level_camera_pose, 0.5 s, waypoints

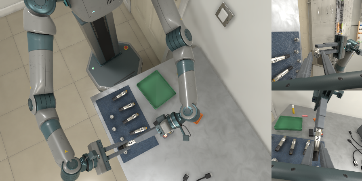R -48 858 -34, 76 57 31, 42 -6 -91, 19. L 12 832 -3, -81 44 -40, -33 -89 -31, 29. Camera 1906, 0 97 26, 100 0 0
R488714242576557531542494409019 L503708249419544460467411469029

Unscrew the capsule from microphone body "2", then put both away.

R488714241576557531542494409000 L503708249419543461473413460000
